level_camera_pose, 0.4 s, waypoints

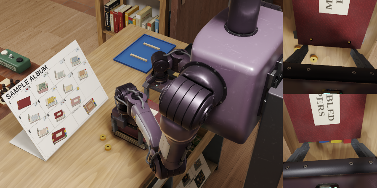R 72 1149 1281, 1 100 0, -83 1 56, 110. L -56 1148 1088, 0 100 -1, 83 -1 -56, 110. Base. Camera 1204, 0 65 76, 100 0 0
R518787570501600500417501556110 L486787522500600499583499444110 B500500500

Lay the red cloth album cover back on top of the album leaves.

R518788570501600500417501556110 L486788523500600500583500444110
